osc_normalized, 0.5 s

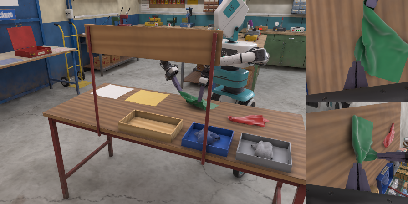R 513 -117 908, 4 67 -74, 14 73 67, 3. L 509 63 886, 12 -10 -99, -92 -39 -7, 2. Base. Camera 1794 982 1523, -62 -68 -39, -74 68 0

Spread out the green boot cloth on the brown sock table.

[0.088, 0.002, 0.230, 0.039, -0.051, -0.219, 0.92, 0.094, 0.109, 0.286, -0.079, -0.274, -0.384, 0.93, 0.000, 0.000, 0.000]
